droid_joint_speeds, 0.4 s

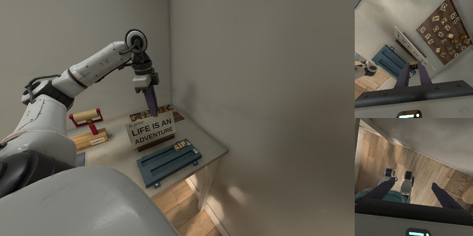R joints 135 51 -94 129 -49 96 -101, 273 -182 226, 0 0 -100, 0 -100 0, 128. L joints 111 85 -82 106 -82 110 -25, 378 454 194, 13 -1 -99, 74 67 9, 27. Torso joints 248. Base. Head 45 34. Camera 132 63 456, 58 59 -56, 71 -70 0

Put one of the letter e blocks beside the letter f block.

[0.00, 0.00, 0.00, 0.00, 0.00, 0.00, 0.00, 0.00, -0.06, -0.14, -0.49, 0.68, -0.24, -0.51, 1.66, 1.00, 0.001, 0.000, 0.000, 0.000, 0.00, 0.00]
